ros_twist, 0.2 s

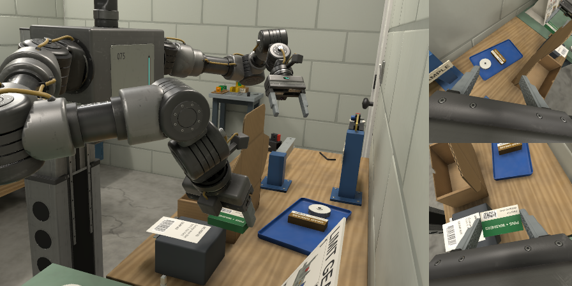R 503 -268 140, 9 62 -78, 99 -13 1, 74. L 523 204 258, 37 -65 -67, -85 -52 2, 79. Base. Camera 708 -949 482, -32 91 -27, 94 35 4

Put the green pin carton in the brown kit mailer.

right_twist: {linear: {x: -0.216, y: 0.020, z: -0.009}, angular: {x: -0.07, y: 0.02, z: 0.02}}
right_gripper: {position: 0.071}
left_twist: {linear: {x: 0.087, y: 0.025, z: -0.131}, angular: {x: 0.27, y: 0.13, z: 0.16}}
left_gripper: {position: 0.079}
cmd_vel: {linear: {x: 0.000, y: 0.000}, angular: {z: 0.00}}
